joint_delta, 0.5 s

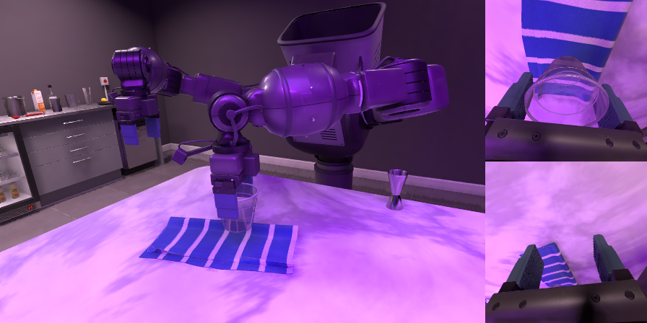R joints 131 67 -82 79 -75 98 -58, 786 -236 192, -1 -1 -100, -99 -17 1, 69. L joints 130 46 -91 66 107 -87 -26, 831 87 100, -1 1 -100, -95 -30 0, 83. Torso joints 107. Camera 1250 420 348, -77 -57 -30, -58 81 -6

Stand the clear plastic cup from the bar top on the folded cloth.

R500501500501500500500500 L475364508334483507466499
